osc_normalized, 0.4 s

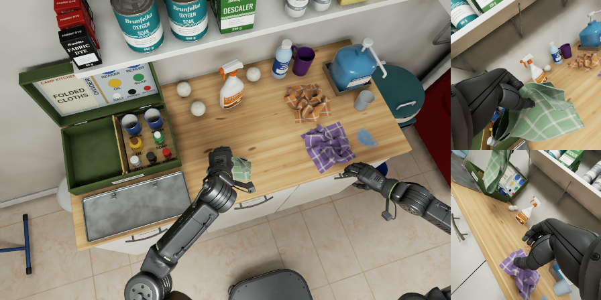R 460 -289 1081, 32 19 -93, 80 47 38, 37, tips 13 15 105, 17 64 105, 3 64 105, -10 65 102, -23 66 92. L 599 98 1205, 21 -24 -95, -96 15 -25, 1, tips 13 -30 106, 18 -44 106, 4 -42 107, -11 -40 103, -23 -40 92. Base. Camera 304 204 2077, 35 -11 -93, -28 -96 1

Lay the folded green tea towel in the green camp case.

[0.006, 0.009, 0.001, -0.001, -0.002, 0.000, 0.06, 0.000, 0.000, 0.000, 0.000, 0.000, 0.000, 0.000, 0.000, 0.000, 0.000, 0.000, 0.000, 0.000, 0.000, 0.000, 0.007, 0.012, -0.004, 0.000, 0.000, 0.000, 1.00, 0.000, 0.000, 0.000, 0.000, 0.000, 0.000, 0.000, 0.000, 0.000, 0.000, 0.000, 0.000, 0.000, 0.000, 0.000, 0.181, 0.313, 0.003]
